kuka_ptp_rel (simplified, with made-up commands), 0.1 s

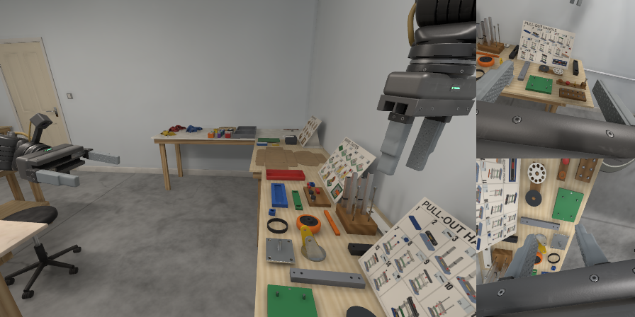R joints -23 117 20 117 -68 21 105, 403 -489 1242, 5 8 -100, -45 89 5, 52. L joints 82 47 -119 111 12 25 -113, 469 73 1188, 0 -99 -15, -100 0 0, 110. Torso joints 933. Base. Camera 85 -289 1353, 94 12 -33, 12 -99 -2

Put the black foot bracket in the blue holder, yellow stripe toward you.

R: PTP_REL {A1 0.53, A2 -2.97, A3 -2.49, A4 -1.02, A5 0.24, A6 -1.95, A7 -6.57}
